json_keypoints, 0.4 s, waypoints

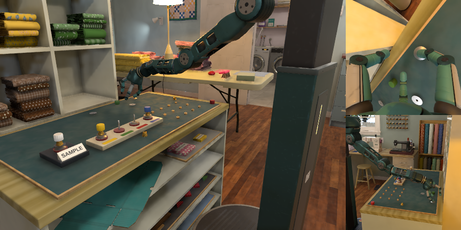R 788 46 820, 47 17 -87, -84 -21 -50, 69, tips 0 -43 151, 37 21 151, -37 22 152. Base. Camera -338 844 1145, 66 -68 -32, -72 -69 -1
{"arm": {"points": [732.2, 25.7, 923.9, 826.0, 55.2, 842.0, 750.7, 36.5, 797.7], "thumb": [0.0, -43.0, 151.3], "index": [37.0, 21.4, 151.4], "middle": [-37.4, 21.6, 151.5]}, "base": [0.0, 0.0, 0.000]}

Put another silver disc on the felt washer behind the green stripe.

{"arm": {"points": [713.5, 25.4, 922.5, 807.4, 55.1, 840.6, 731.8, 36.4, 796.2], "thumb": [0.0, -43.0, 151.4], "index": [37.2, 22.0, 151.6], "middle": [-37.1, 21.9, 151.6]}, "base": [-0.2, 0.0, -0.001]}
